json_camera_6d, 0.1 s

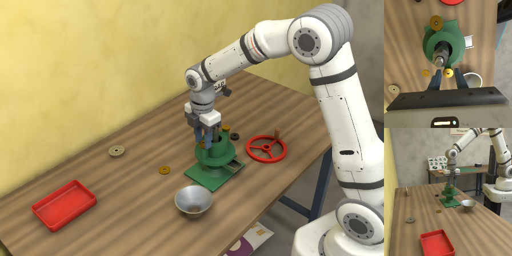R 34 40 1155, 4 80 60, 64 44 -63, 33. Base. Camera 1709, -3 -80 -60
{"arm": {"position": [0.034, 0.040, 1.155], "rotation": [0.769, -0.407, 0.493, 0.638, 0.437, -0.634], "gripper": 0.033}, "base": [0.000, 0.000, 0.000]}

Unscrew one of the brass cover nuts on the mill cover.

{"arm": {"position": [0.034, 0.040, 1.155], "rotation": [0.774, -0.402, 0.490, 0.632, 0.440, -0.638], "gripper": 0.000}, "base": [0.000, 0.000, 0.000]}
